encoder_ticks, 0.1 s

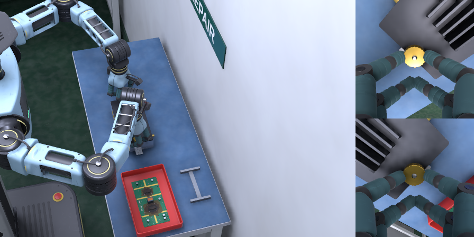R joints 90 39 -92 105 90 -88 115, 453 -119 864, 0 0 -100, 66 -75 0, 19, tips 17 -18 129, 19 18 130, -19 5 126, -19 -5 126. L joints 91 36 -92 104 -90 88 -65, 452 102 865, 0 0 -100, -69 -73 0, 19, tips 20 17 130, 19 -18 131, -19 -5 126, -19 4 126. Torso joints 606. Base. Camera 254 -1244 2349, 19 61 -77, 96 -26 3
3075,2489,1004,3241,3069,1042,3358,19,17,-18,129,19,18,130,-19,5,126,-19,-5,126,3080,2454,1000,3229,1023,3054,1306,19,20,17,130,19,-18,131,-19,-5,126,-19,4,126,606,0,0,2048

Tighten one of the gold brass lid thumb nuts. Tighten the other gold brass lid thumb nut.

3076,2489,1005,3241,3070,1042,3364,4,19,6,118,19,-20,107,-19,-18,110,-19,18,111,3078,2460,1003,3230,1025,3051,1236,4,19,-8,117,20,21,106,-19,18,110,-19,-18,110,606,0,0,2048
